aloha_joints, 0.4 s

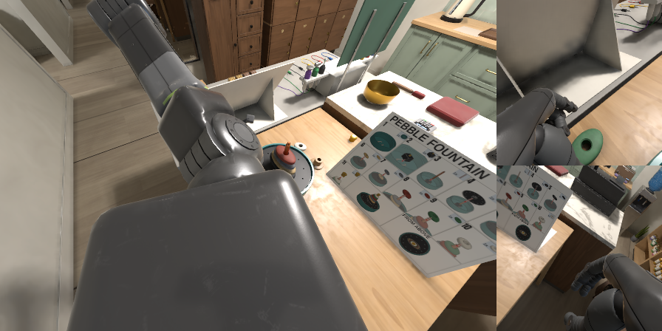R joints 93 89 -74 129 -85 68 -155, 348 -299 304, -4 13 -99, 94 33 0, 30, tips 15 24 124, 24 69 125, 6 70 125, -10 40 66, -22 40 60. L joints 49 119 -120 130 159 49 1, 137 555 57, 47 -5 -88, -11 -99 0, 67, tips 16 10 123, 15 -101 125, 6 -43 74, -10 -41 66, -21 -39 59. Torso joints 385. Base. Head 75 56. Camera 7 69 604, 15 53 -83, 96 -26 0
[0.852, 2.072, -2.088, 2.273, 2.773, 0.847, 0.022, 0.70, 0.016, 0.010, 0.123, 0.015, -0.101, 0.125, 0.006, -0.043, 0.074, -0.010, -0.041, 0.066, -0.021, -0.039, 0.059, 1.623, 1.561, -1.288, 2.248, -1.483, 1.179, -2.711, 0.32, 0.015, 0.024, 0.124, 0.024, 0.069, 0.125, 0.006, 0.070, 0.125, -0.010, 0.040, 0.066, -0.022, 0.040, 0.060, 0.385, 0.000, 0.000, 0.000, 1.305, 0.983]

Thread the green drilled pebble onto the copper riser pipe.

[0.850, 2.067, -2.082, 2.268, 2.779, 0.843, 0.017, 0.70, 0.016, 0.010, 0.124, 0.015, -0.104, 0.124, 0.006, -0.043, 0.074, -0.010, -0.041, 0.066, -0.021, -0.039, 0.059, 1.623, 1.560, -1.289, 2.246, -1.483, 1.179, -2.711, 0.32, 0.015, 0.023, 0.124, 0.024, 0.069, 0.125, 0.006, 0.070, 0.125, -0.010, 0.040, 0.065, -0.022, 0.040, 0.059, 0.385, 0.000, 0.000, 0.000, 1.305, 0.983]
